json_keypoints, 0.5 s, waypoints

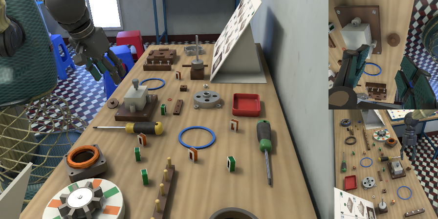R 495 -585 125, 25 34 -91, -79 61 1, 60. Camera 562 -1341 423, 10 86 -51, 98 -16 -8
{"arm": {"points": [464.9, -625.2, 234.1, 526.5, -609.5, 124.7, 462.7, -560.5, 125.4]}}

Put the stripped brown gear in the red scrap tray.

{"arm": {"points": [456.5, -640.5, 187.9, 514.6, -597.2, 84.2, 439.2, -569.3, 84.7]}}
